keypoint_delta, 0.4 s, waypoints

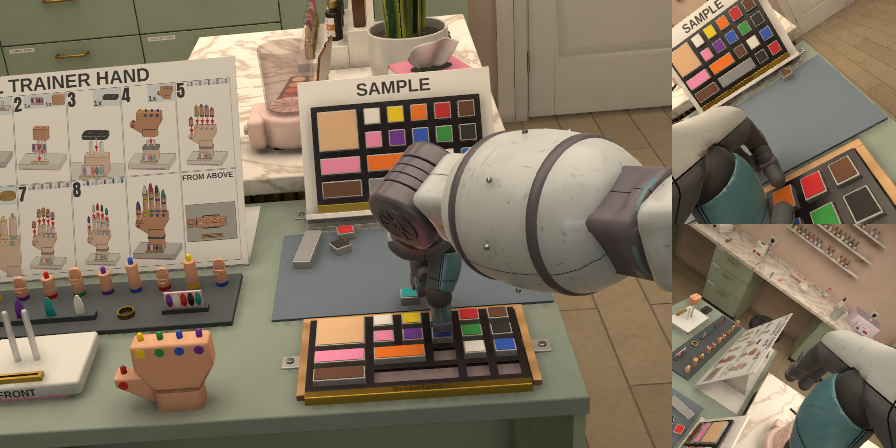R 40 162 1407, 0 100 0, -100 0 -2, 119, tips 21 -14 152, 30 130 154, 6 130 155. L 63 650 1019, 1 100 0, 5 0 -100, 8, tips 24 -37 133, 26 -76 135, 8 -54 84. Camera 628, -4 45 89, 100 10 0

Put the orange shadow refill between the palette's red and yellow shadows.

R500500500 L500500500500499494500499505t500505500i499495500m500500504
